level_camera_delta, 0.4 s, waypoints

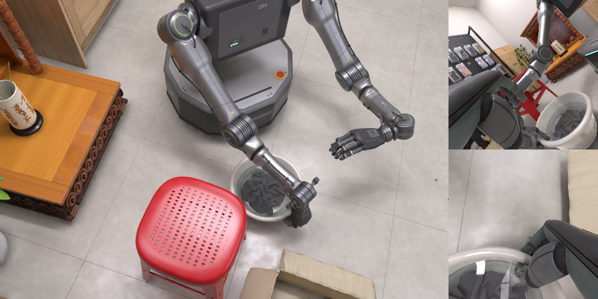R 314 1598 578, -35 83 43, 55 55 -62, 3, tips 18 44 148, 25 64 148, 3 66 149, -14 63 144, -32 63 130. L 479 1377 731, -58 77 -27, 77 63 13, 62, tips 18 -15 148, 25 -96 149, 5 -96 149, -15 -96 145, -33 -98 130. Camera 1685, 2 88 47, 100 -3 0

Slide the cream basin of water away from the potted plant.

R499500500500500500528t501486500i500517501m502515500r500518501l499518500 L500500500500500500501t500500500i500499500r500500500
